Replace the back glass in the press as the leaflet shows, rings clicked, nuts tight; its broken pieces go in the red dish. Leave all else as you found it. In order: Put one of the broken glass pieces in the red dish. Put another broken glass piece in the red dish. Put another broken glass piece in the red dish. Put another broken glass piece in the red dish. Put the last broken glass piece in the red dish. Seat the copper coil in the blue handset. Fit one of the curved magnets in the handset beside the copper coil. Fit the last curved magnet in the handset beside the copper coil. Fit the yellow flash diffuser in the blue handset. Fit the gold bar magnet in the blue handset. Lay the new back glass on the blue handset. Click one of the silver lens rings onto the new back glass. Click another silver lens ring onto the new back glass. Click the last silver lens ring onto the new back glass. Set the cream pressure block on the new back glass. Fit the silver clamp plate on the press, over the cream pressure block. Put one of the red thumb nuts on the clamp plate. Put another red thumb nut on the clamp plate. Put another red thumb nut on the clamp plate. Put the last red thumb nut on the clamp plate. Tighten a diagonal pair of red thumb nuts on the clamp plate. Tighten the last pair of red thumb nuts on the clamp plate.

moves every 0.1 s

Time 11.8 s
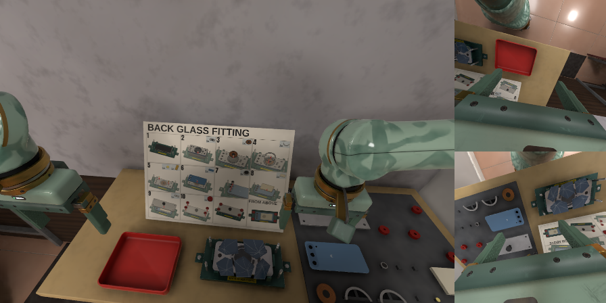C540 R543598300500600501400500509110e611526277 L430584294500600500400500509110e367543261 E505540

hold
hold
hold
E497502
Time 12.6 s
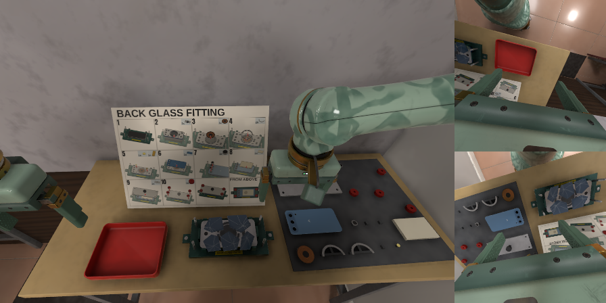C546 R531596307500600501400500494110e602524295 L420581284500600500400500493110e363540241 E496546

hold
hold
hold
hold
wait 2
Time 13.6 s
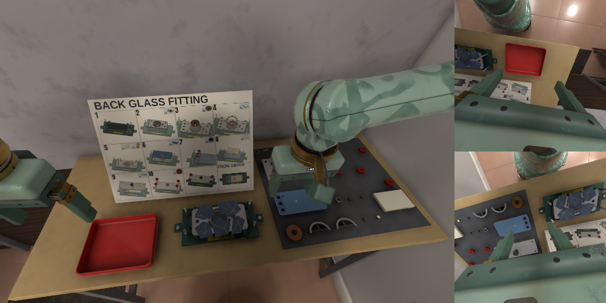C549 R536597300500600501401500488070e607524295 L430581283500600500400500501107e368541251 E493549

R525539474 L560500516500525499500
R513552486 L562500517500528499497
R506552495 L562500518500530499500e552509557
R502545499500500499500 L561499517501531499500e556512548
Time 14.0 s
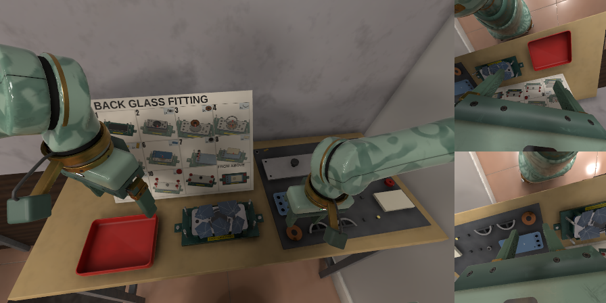C549 R543614293500600500401500488050e612538292 L454581290499600499407499537101e388543279 E493549

R501535499 L561500516501532499500e559512540
R500526499 L562503516501533499500e562515533
R500514500 L558515515500532498500e557524522
L550530514500531498500e548534511
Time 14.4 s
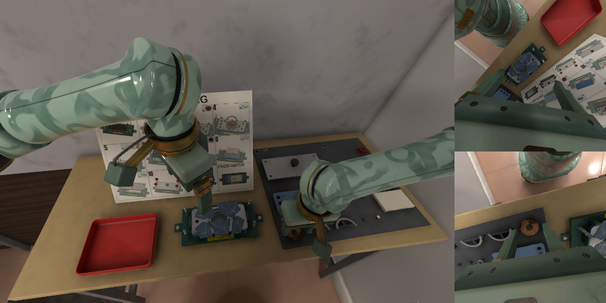C549 R543629293500600500401500488050e610546293 L484584298499600499440500580101e415549294 E493549

L531544509501529499500e531547498
L514554503501526499500
L505553500501521498500e505552482
L501547500501516499500
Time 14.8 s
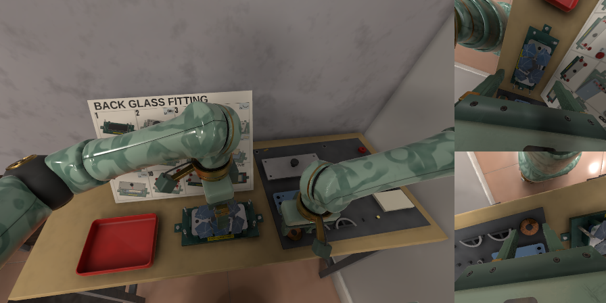C549 R543629293500600500401500488050e611546293 L493605300500600499476501597101e425570290 E493549

L499537500501511500500
L498527500501508500500
L498514500
hold
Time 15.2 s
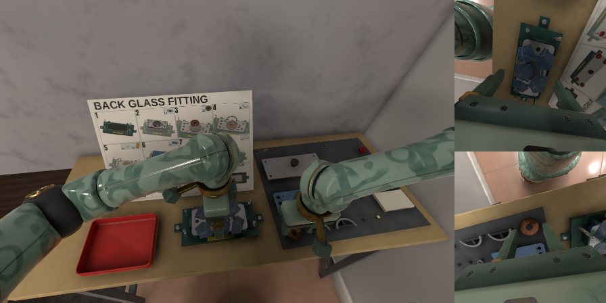C549 R543629293500600500401500488050e611546293 L493617300499600500488500599101e425581284 E493549

L499501499
hold
hold
hold
hold
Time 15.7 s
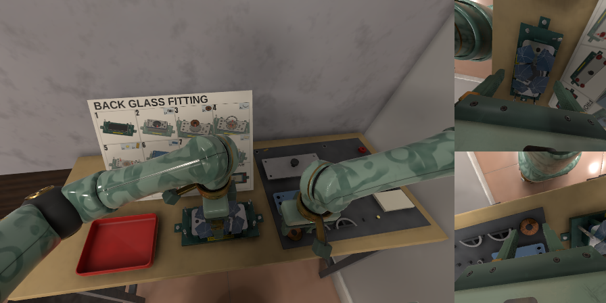C549 R543629293500600500401500488050e611546293 L493617300500600500488500599101e425581284 E493549

L505500490501499500460
L509503481503497500460
R500500499 L507511483504495500460e505512493
L504519489505495500467e504519487
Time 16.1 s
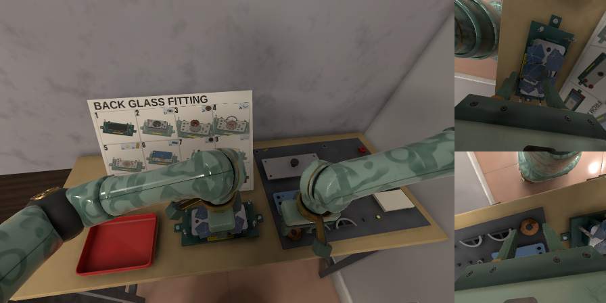C549 R543629293500600500401500488050e610546293 L495620295499600504484496599054e426583283 E493549

L502520495504496501500e503517487
L501516499502497501500
L500512500501499500500
L500509499
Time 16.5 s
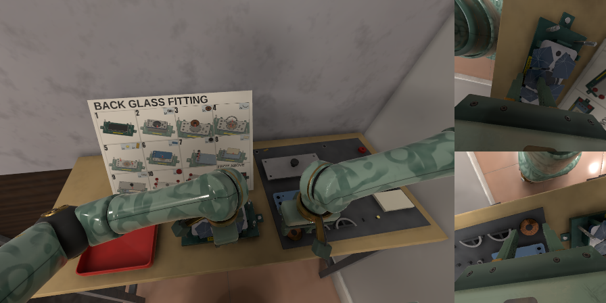C549 R543629293500600500401500488050e610546293 L496628294498600508479492598030e427590278 E493549

L500504499
L500502499
L502502496
L503501492
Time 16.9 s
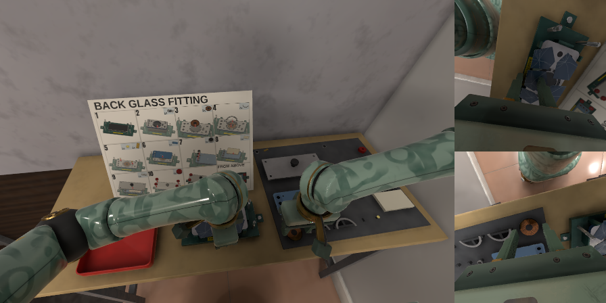C549 R543629293500600500401500488050e610546293 L496628293498600508479491597030e427590278 E493549

hold
hold
L500495499
L500490500499500500522
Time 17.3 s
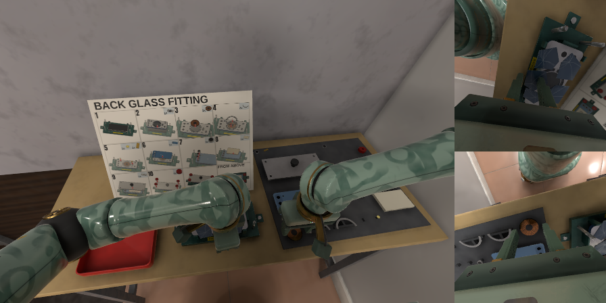C549 R543629293500600500401500488050e610546293 L497627292498600508479492598030e428589278 E493549

L498490506498500499500
L496493511497500499500
L497497508
hold
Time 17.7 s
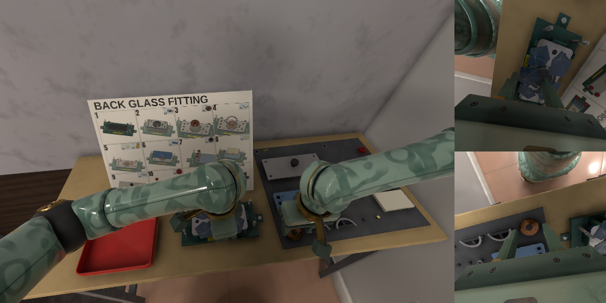C549 R543629293500600500401500488050e611546293 L496625295499600505479495598052e427587280 E493549

L500499500
hold
hold
hold
hold
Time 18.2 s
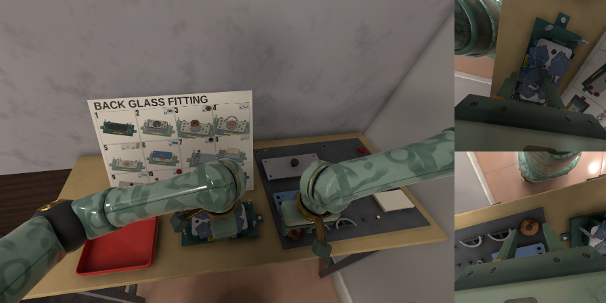C549 R543629293500600500401500488050e610546293 L496624295499600505479495598052e427587280 E493549

L499507499e501508494
L499513500500499500500e501513490
L499511500e501510492
L500507499
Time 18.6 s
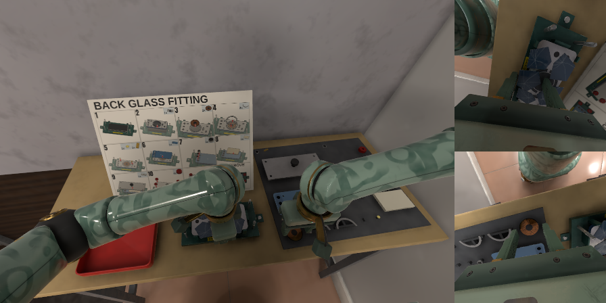C549 R543629292500600500401500488050e611546293 L495629295499600505479495598052e427590277 E493549

hold
hold
hold
hold
L500500500499500500497
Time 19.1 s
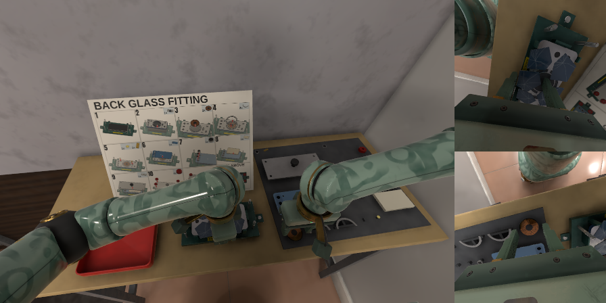C549 R543629293500600500401500488050e610546293 L495629295499600506479494598052e427591277 E493549

hold
L500500499500500500497
hold
L500500499500500500497
hold
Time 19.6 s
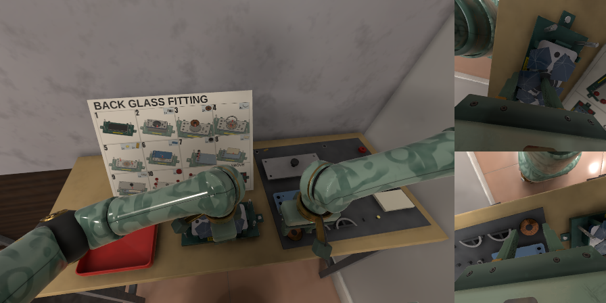C549 R543629293500600500401500488050e610546293 L495629295499600505479495598047e427591277 E493549

L500500500
L500500500500500500497
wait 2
L496486499
L490472499
L473472498
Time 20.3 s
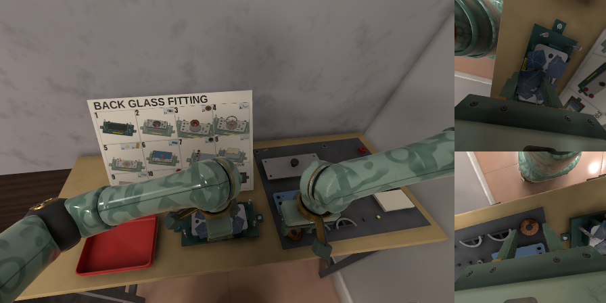C549 R543629292500600500401500488050e610546293 L492621295499600506479494598047e424586281 E493549

L456477495e457482498
L445486494e449491484
L441495494e447496474
L440500493e447497466
